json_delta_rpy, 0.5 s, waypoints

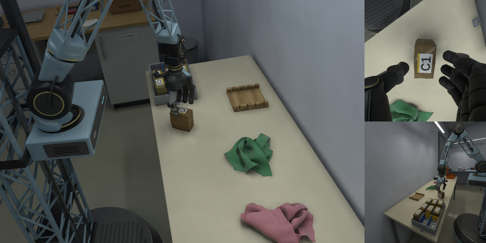R 462 254 122, 1 3 -100, 45 89 3, 65, tips 0 -45 176, 30 43 179, 0 43 178, -30 43 178. Camera 502 -1017 1019, -3 79 -61, 100 -4 -9

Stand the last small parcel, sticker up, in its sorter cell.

{"arm": {"position": {"x": -0.5, "y": 0.4, "z": -29.1}, "rotation": {"roll": 0.1, "pitch": -0.1, "yaw": 0.0}, "thumb": {"thumb_x": 0.0, "thumb_y": -0.4, "thumb_z": 0.0}, "index": {"index_x": 0.0, "index_y": 0.3, "index_z": 0.0}, "middle": {"middle_x": 0.0, "middle_y": 0.3, "middle_z": 0.0}, "ring": {"ring_x": 0.0, "ring_y": 0.3, "ring_z": 0.0}}}
